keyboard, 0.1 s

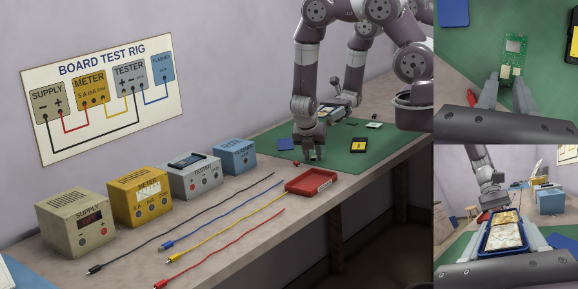R 276 586 1803, -58 0 -82, -82 0 58, 53. L 218 667 1684, 14 88 46, 95 1 -30, 28. Base. Camera 686, -4 33 94, 99 12 0

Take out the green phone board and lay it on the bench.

R> x10 L> d1 r3
